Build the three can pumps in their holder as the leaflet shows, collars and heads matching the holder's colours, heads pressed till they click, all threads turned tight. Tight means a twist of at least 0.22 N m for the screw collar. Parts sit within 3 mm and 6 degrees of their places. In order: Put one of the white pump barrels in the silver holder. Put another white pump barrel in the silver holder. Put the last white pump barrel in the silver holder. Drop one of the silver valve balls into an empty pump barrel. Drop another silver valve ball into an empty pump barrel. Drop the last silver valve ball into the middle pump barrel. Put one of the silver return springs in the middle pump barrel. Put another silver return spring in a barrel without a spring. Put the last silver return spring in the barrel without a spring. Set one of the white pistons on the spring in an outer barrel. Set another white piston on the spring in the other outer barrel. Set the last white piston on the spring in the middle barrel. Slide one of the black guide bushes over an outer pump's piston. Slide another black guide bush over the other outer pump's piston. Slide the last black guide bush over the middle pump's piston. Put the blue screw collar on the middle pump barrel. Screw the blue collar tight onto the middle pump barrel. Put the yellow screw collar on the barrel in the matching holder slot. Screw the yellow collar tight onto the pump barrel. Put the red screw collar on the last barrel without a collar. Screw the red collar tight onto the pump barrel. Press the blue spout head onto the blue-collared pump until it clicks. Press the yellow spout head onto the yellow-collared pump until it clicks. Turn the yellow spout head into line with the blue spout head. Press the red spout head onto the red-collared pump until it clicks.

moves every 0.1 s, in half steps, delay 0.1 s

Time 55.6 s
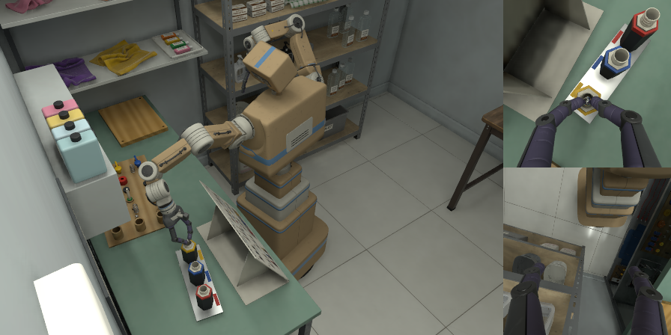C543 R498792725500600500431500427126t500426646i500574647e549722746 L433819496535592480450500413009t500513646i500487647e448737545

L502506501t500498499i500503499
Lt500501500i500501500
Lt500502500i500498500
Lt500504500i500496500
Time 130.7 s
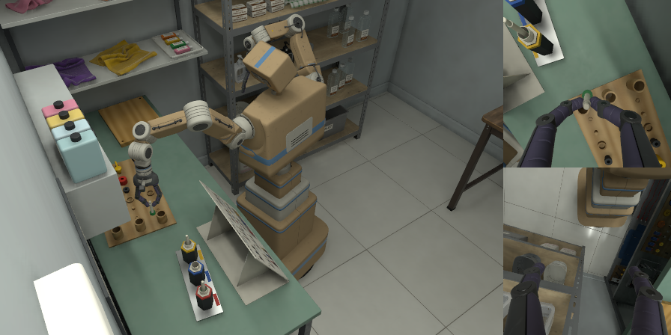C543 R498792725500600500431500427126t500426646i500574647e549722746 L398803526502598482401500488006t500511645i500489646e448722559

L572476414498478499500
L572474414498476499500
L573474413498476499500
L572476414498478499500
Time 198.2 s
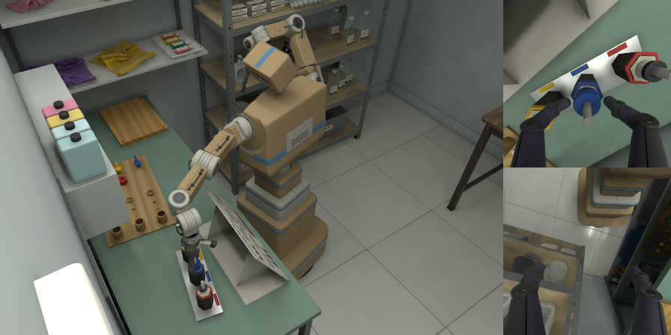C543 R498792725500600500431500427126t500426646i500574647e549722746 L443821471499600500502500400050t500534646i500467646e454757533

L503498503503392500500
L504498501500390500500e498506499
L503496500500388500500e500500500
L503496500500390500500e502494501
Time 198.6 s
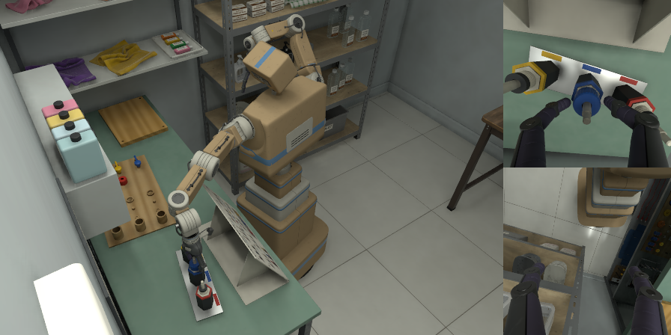C543 R498792725500600500431500427126t500426646i500574647e549723746 L443821471500600500565500424050t500534646i500467646e453758533

L503498503502390501500e500500500
L503498503500390500500t500495500i500505500e498504499
L502496501500390500500e497504500
L503496500500396500500t500495500e500500500
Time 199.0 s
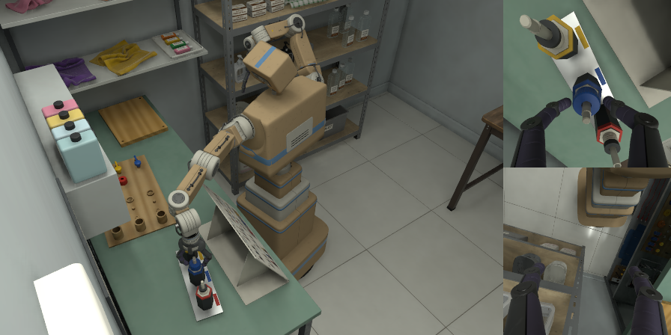C543 R498792725500600500431500427126t500426646i500574647e549722746 L443821471500600500600500503046t500531646i500469646e453757533

L504496501500434500500t500495500i500505500
Lt500495500
L503498503499496502500t500500501i500501500
Lt500492498i500513497
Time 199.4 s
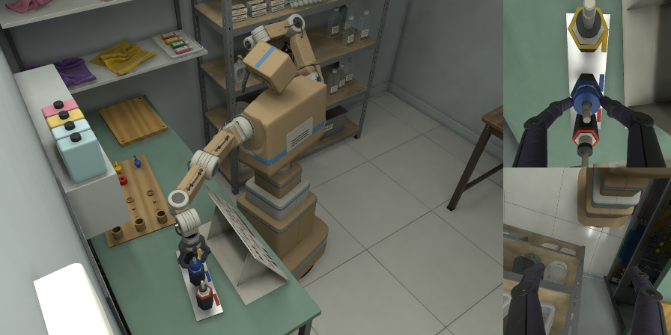C543 R498792725500600500431500427126t500426646i500574647e548722746 L444821471500600500591500541038t500527646i500472647e453757533

L502498501t500483494i500526491
Lt500476490i500535485
hold
L504498501500508500500t500476491i500535485
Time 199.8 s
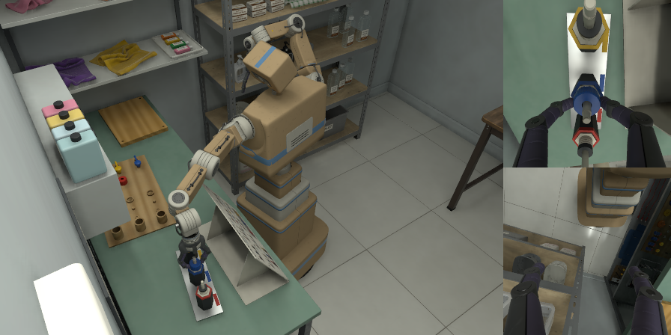C543 R498792725500600500431500427126t500426646i500574647e548722746 L443821471500600500591500541034t500525646i500474646e454757533

L504498501500542500500
L502498501500582500500
L502498501500602500500
L503498500500606500500
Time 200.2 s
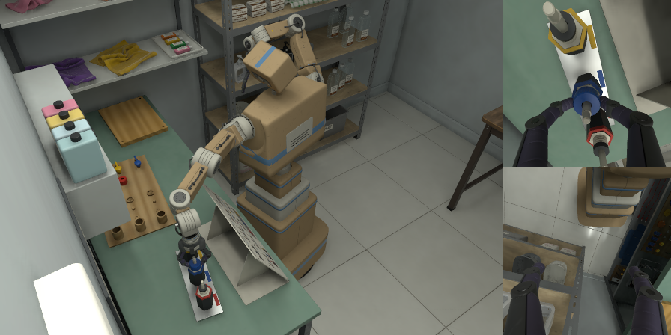C543 R498792725500600500431500427126t500426646i500574647e548722746 L443821471500600500600500504034t500525645i500474646e455755533

L503498500500606500500
L504498501500608500500
L503498503499608502500
L502498501499606502500
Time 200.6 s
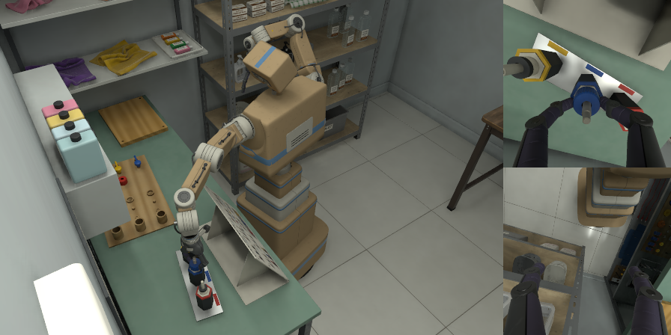C543 R498792725500600500431500427126t500426646i500574647e548722746 L443822471500600500574500432034t500525645i500474646e458749534

L502498501500604500500
L504498501500604500500
L504498501500608500500
L504498501500606500500
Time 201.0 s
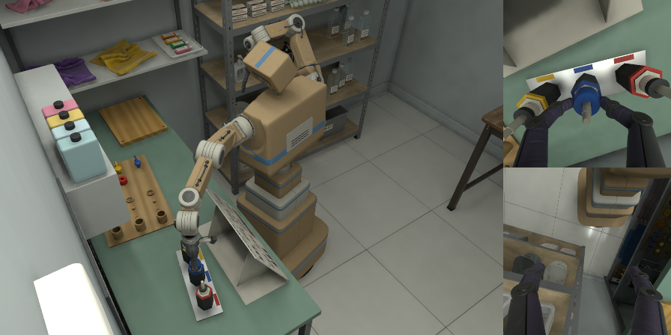C543 R498792725500600500431500427126t500426646i500574647e548722746 L443822471500600500516500401034t500525645i500474646e459746535

L504498501500606500500
L504498501502604501500
L504498501502606501500
L504498501499606502500
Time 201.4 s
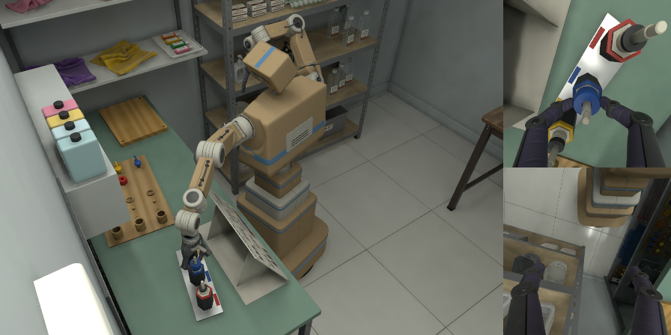C543 R498792725500600500431500427126t500426646i500574647e548722746 L443822471500600500436500423034t500525645i500474646e460746535

L504498501499606502500e499500502
L504498501500608500500
L504498501500606500500
L503500500500608500500e498502499
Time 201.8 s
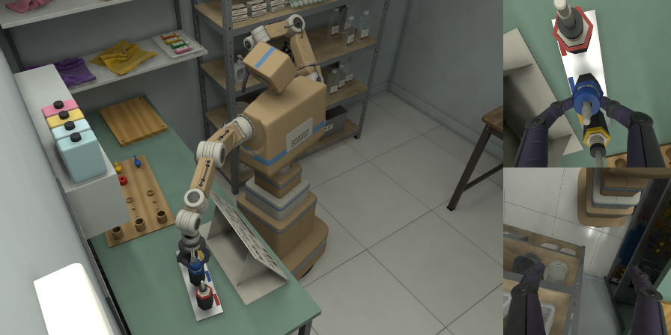C543 R498792725500600500431500427126t500426646i500574647e549723746 L443822472500600500401500489034t500525646i500474646e460746535

L503498500500608500500
L504498501500600500500
L503498500500574500500
L503498500500544500500
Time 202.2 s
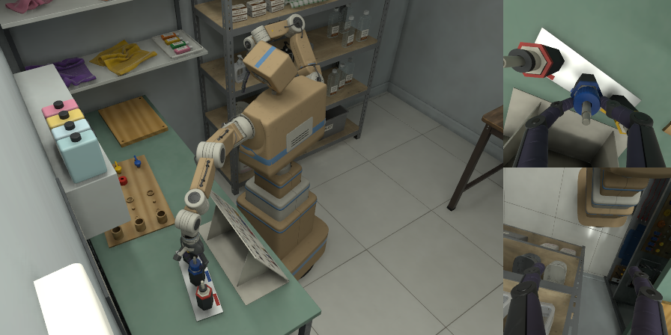C543 R498792725500600500431500427126t500426646i500574647e548722746 L443822471500600500419500558034t500525646i500474646e460747535

L503498500499528502500
L503498500499522502500e499496502
L504498501500522500500
L503498500500522500500
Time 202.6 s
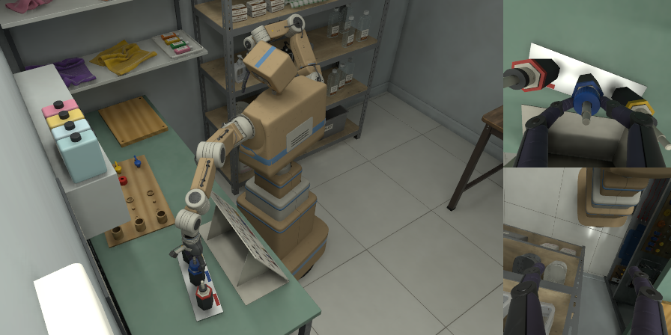C543 R498792725500600500431500427126t500426646i500574647e548722746 L443822471500600500433500574034t500525646i500474646e460746535

L503498500500522500500
L503498500500524500500
L503498500500524500500
L503498500500524500500
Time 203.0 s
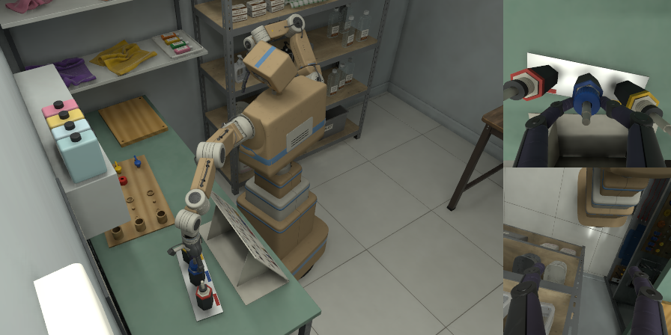C543 R498792725500600500431500427126t500426646i500574647e548722746 L443822471500600500446500584034t500525646i500475646e460747535

L503498500500524500500
L503498500500522500500
L503498500500518500500
L503498500500512500500
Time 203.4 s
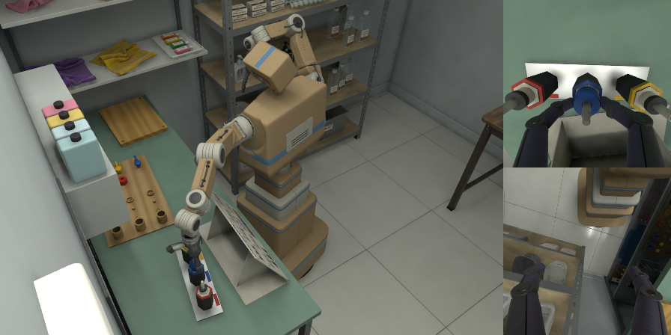C543 R498792725500600500431500427126t500426646i500574647e548722746 L443822471500600500459500591034t500525646i500475646e460747535

L503498500500496500500
hold
hold
hold
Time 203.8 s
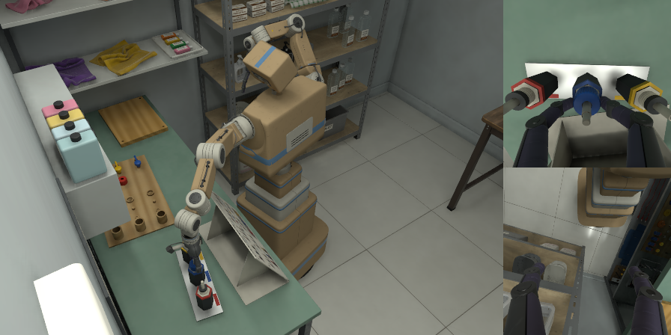C543 R498792725500600500431500427126t500426646i500574647e548722746 L443822471500600500459500591034t500526646i500475646e460747535

hold
Lt500484495i500523492
Lt500496499i500506499
Lt500501500i500499500
Lt500503500i500496500
L502492501t500506500i500493500
L502476501t500506500
L498454506500502503500
L485428516
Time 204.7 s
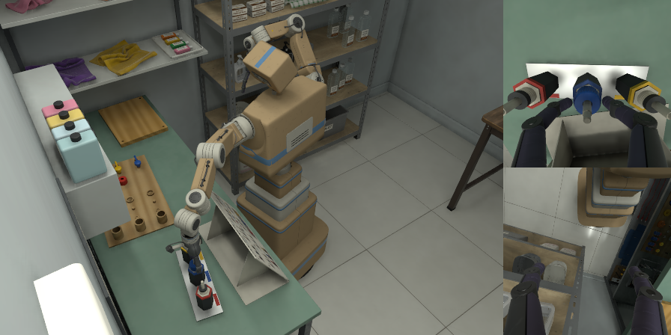C543 R498792725500600500431500427126t500426646i500574647e548722746 L443821471500600500459500591045t500531646i500469646e460747535

L466418532499504504500t500502500i500497500
L440440552498508509500
L422476568498510512500
L411500575500510513500
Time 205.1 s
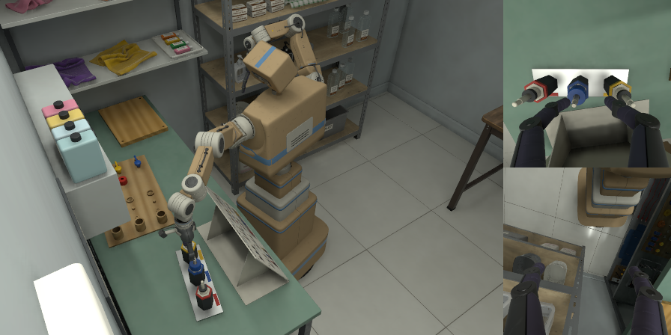C543 R498792725500600500431500427126t500426646i500574647e548722746 L438808476498600499461500592052t500535646i500466646e458737541

L410512576499510514500
L413516576499508514500
L413516576499508514500
L414516575499510514500
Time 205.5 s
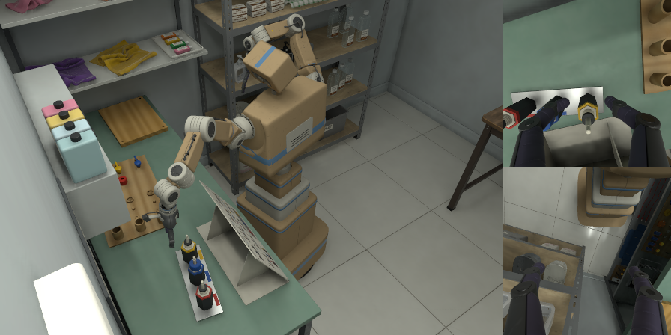C543 R498792725500600500431500427126t500426646i500574647e548722746 L417809493489599497468499595054t500536646i500465646e450728551

L413518576497510513500
L414516577497510513500
L419516578499510514500
L420516580499510514500
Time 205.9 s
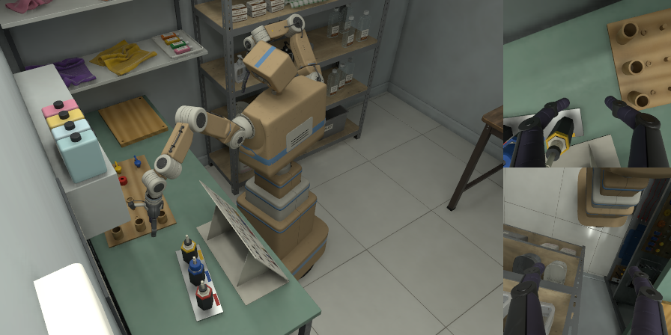C543 R498792725500600500431500427126t500426646i500574647e548722746 L398813508480598496475499597054t500536646i500465646e441725561

L421516582499510514500
L421516585497510513500
L424514585497510513500
L426514585500510513500
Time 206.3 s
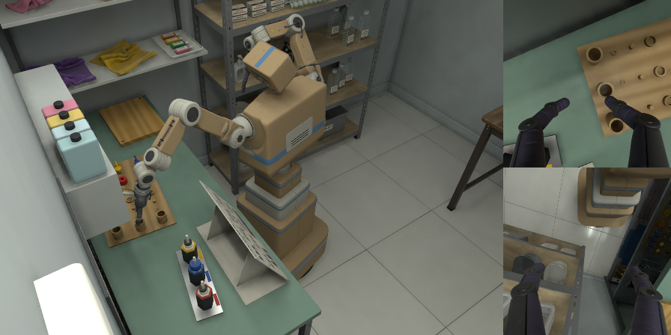C543 R498792725500600500431500427126t500426646i500574647e549722746 L380817526471596496482499598054t500536646i500465646e435724569

L427516587500510513500
L428516589499510514500
L433516590499510514500
L434514591500510513500
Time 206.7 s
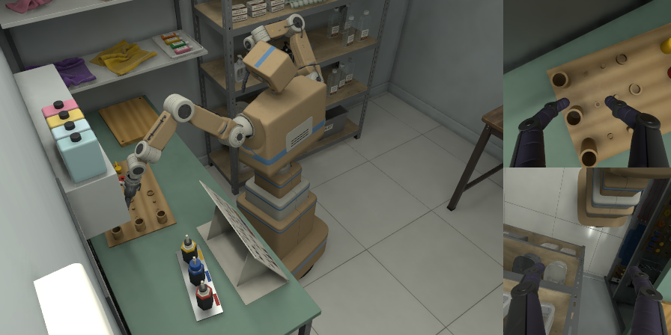C543 R498792725500600500431500427126t500426646i500574647e549722746 L366821542464593497488499599054t500536646i500465646e428725577

L436514592500510513500
L437514593501510514500
L438516596500510516500
L439516595499508514500
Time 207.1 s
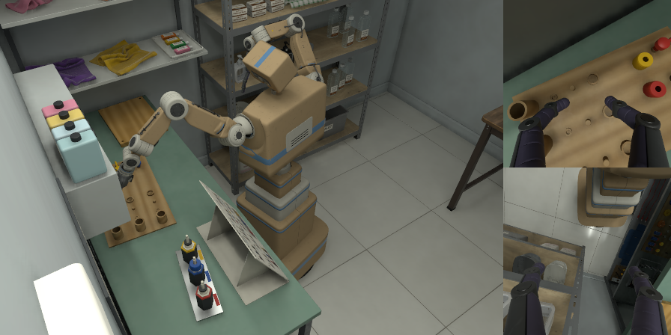C543 R498792725500600500431500427126t500426646i500574647e549722746 L352825561456590499495498600054t500536646i500465646e423728585

L438516596499508514500
L437514593500510513500
L440514590500510513500
L447514581498508512500
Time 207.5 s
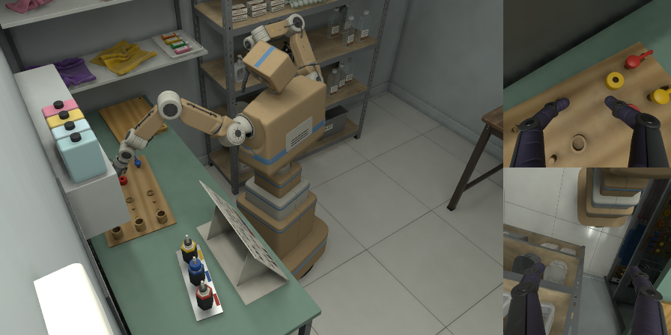C543 R498792725500600500431500427126t500426646i500574647e549722746 L336829584447585502503499600054t500536646i500465646e416733593

L459514567500506510500
L476516540499504507500
L491518518
hold
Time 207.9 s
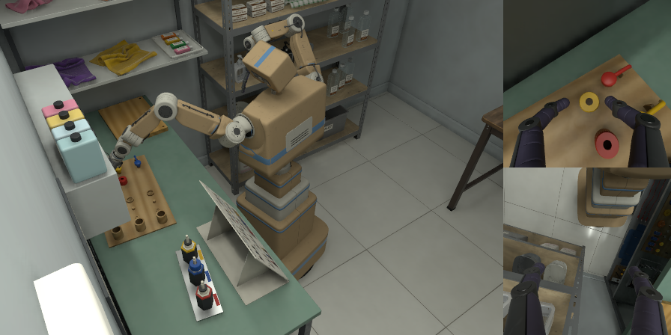C543 R498792725500600500431500427126t500426646i500574647e549722746 L326833597442581504507500600054t500536646i500465646e412740600

L503500500
hold
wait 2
L503498500
L503508500502500501500
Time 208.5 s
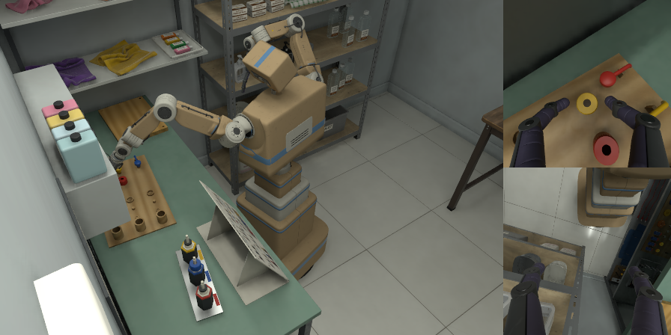C543 R498792725500600500431500427126t500426646i500574647e549722746 L326835598442581504508500600054t500536646i500465646e411741601

L500518500
L500530500
L501536498t500495500i500505500
L503528500
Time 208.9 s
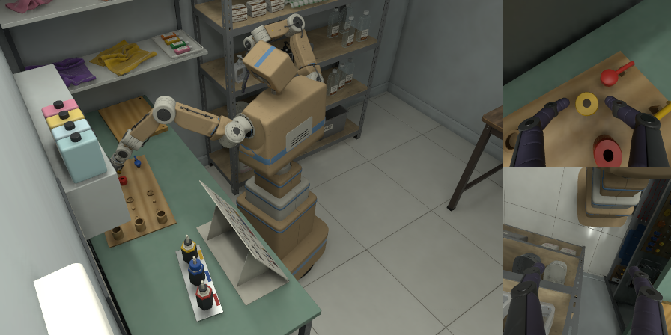C543 R498792725500600500431500427126t500426646i500574647e549722746 L326838598441581505508500600054t500536646i500465646e409744600

L503514500t500495500i500505500
L503504500t500495500i500505500
Lt500495500i500505500
Lt500495500i500505500
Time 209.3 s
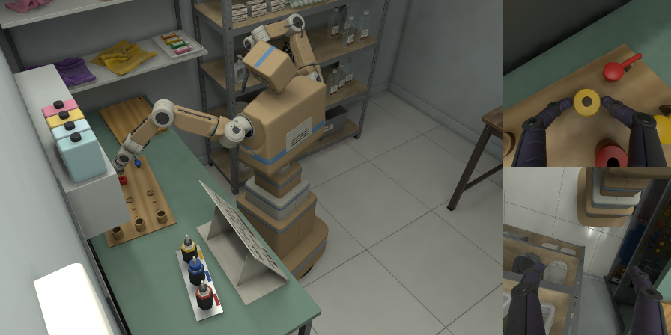C543 R498792725500600500431500427126t500426646i500574647e549722746 L326844598441581505507500600042t500529646i500470646e408748600

Lt500499500i500501500
Lt500490497i500515496
Lt500481493i500527490
L503492500t500476491i500534485
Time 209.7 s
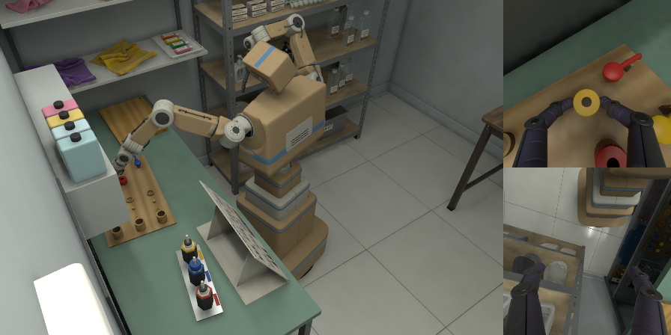C543 R498792725500600500431500427126t500426646i500574647e549722746 L326844598441581505508500600036t500526646i500474646e408748600

L504478498500498500500e506488492
L513460490501494498500t500477491i500534485e513472474
L534450471508482491500e524456448
L556450450514466483500e534452422
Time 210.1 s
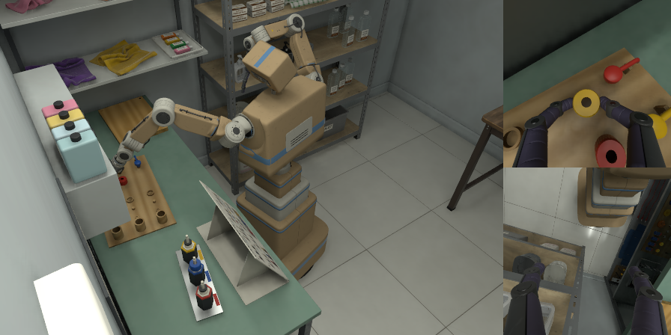C543 R498792725500600500431500427126t500426646i500574647e549722746 L327839596442581504504499600034t500525645i500474646e409744598

L575456429519452477500e544458404
L587462421521446474500e548466412
L593466416520440472500e547468435
L593466416515438471500
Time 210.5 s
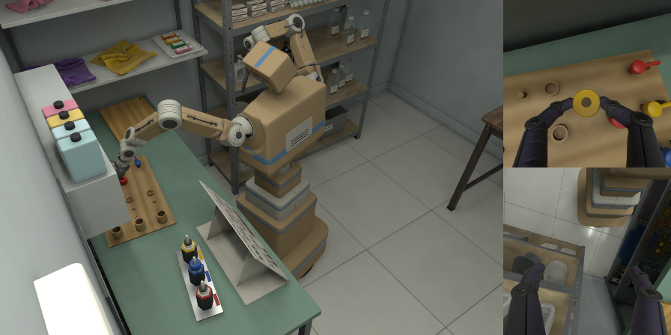C543 R498792725500600500431500427126t500426646i500574647e549722746 L342831582455589499471486595034t500525645i500474646e419735579

L593464413513436472500
L593464413510434475500
L594464412506432477500e538482466
L593466413503434477500e533488472
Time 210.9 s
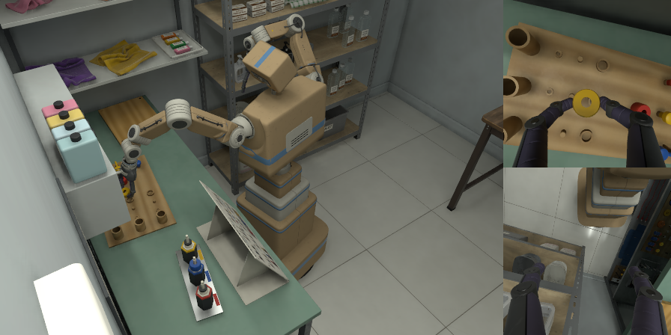C543 R498792725500600500431500427126t500426646i500574647e549722746 L362825564474596492430487570034t500525645i500474646e429728570

L594466412500434477500e529488480
L593466413496434479500e522494482
L592466415494432479500e516496487
L594466412491432480500
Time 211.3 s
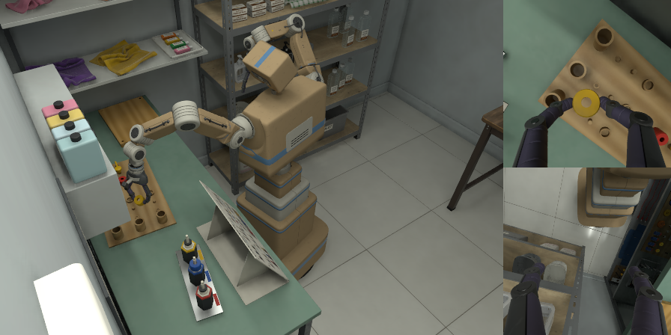C543 R498792725500600500431500427126t500426646i500574647e549722746 L381819547494599485405499531034t500525645i500474646e437725564

L590466414485434483500
L593464413483434483500
L592466415480434484500
L593466413476434486500
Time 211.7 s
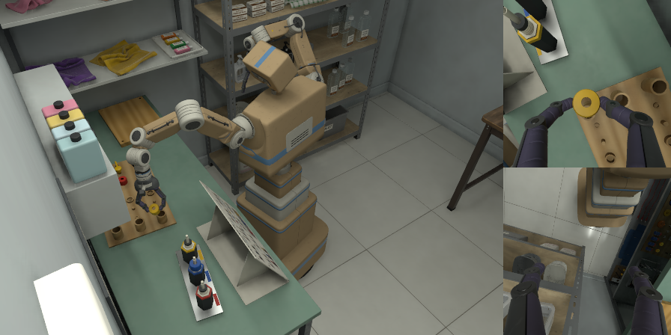C543 R498792725500600500431500427126t500426646i500574647e549722746 L400813529514596478402511484034t500525645i500474646e441724563

L593466413472436487500
L593466413469438488500
L592468415468440489500
L585470420466444491500
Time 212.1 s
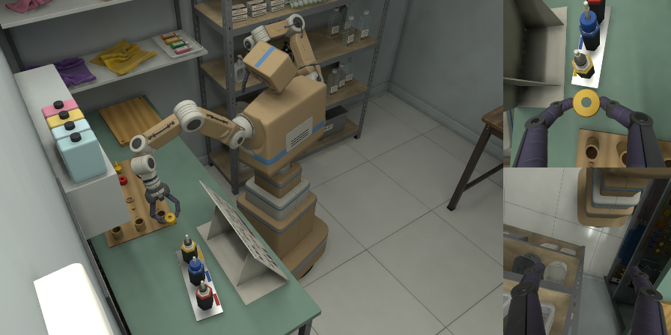C543 R498792725500600500431500427126t500426646i500574647e549722746 L419807511534590472420512441034t500525645i500474646e440724563

L574472431468454492500
L557482448474468494500
L536498468483480496500
L517510485491490498500
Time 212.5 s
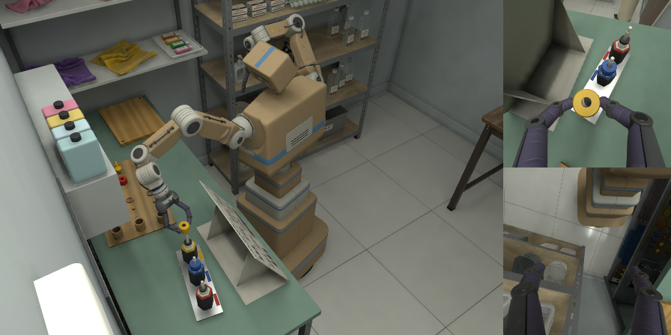C543 R498792725500600500431500427126t500426646i500574647e549722746 L433803498547582467441501419034t500525645i500474646e438728560

L507508495
hold
hold
hold
L503498500
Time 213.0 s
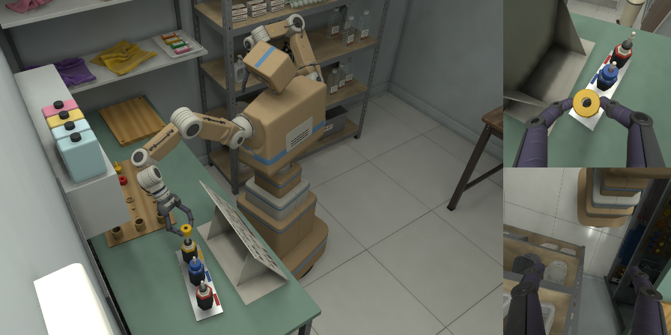C543 R498792725500600500431500427126t500426646i500574647e549722746 L434804497548581466443499418034t500525645i500474646e437729559

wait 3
L503500500
L501504496501500498500
L499512494
L501522496
L503532497
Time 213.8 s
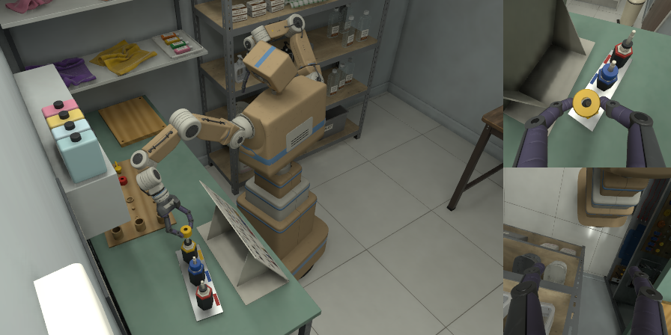C543 R498792725500600500431500427126t500426646i500574647e549722746 L433806496549581467443500418034t500525645i500474646e436731558

L503542500
L503542500
L503536500
L503526500
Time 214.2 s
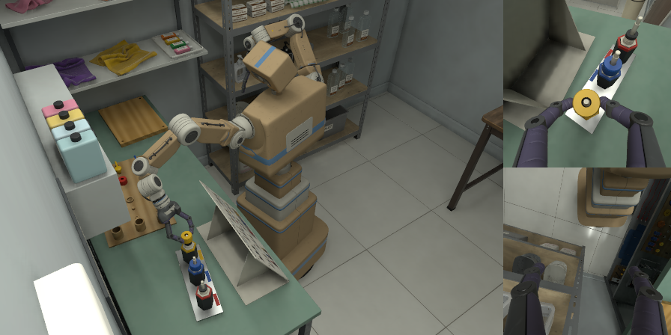C543 R498792725500600500431500427126t500426646i500574647e549722746 L433814496549581467443500418034t500525645i500474646e435734555

L504518501
L503510503
hold
hold
